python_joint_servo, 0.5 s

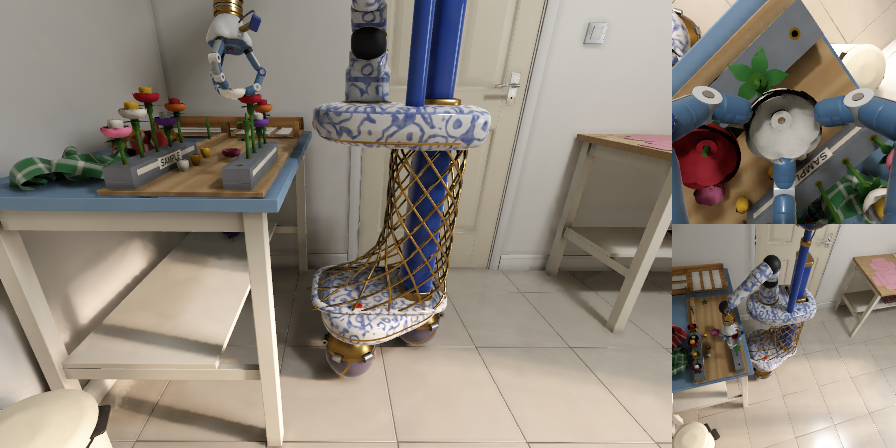R joints -79 32 -48 107 49 51 -15, 385 356 997, -1 27 -96, 94 32 8, 47, tips 0 -33 135, 28 15 133, -25 15 132. Torso joints 573. Base. Camera 167 1120 1015, -1 -92 -39, -100 1 1
arm.servo_j([-1.373, 0.561, -0.840, 1.874, 0.856, 0.898, -0.255])
arm.gripper.move(0.047)
arm.move_thumb(0.000, -0.033, 0.135)
arm.move_index(0.028, 0.015, 0.133)
arm.move_middle(-0.025, 0.015, 0.132)
torso.move(0.573)
base.move(0.000, 0.000, 0.000)

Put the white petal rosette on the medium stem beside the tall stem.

arm.servo_j([-1.409, 0.565, -0.823, 1.959, 0.926, 0.822, -0.305])
arm.gripper.move(0.032)
arm.move_thumb(0.000, -0.031, 0.135)
arm.move_index(0.021, 0.013, 0.130)
arm.move_middle(-0.020, 0.012, 0.131)
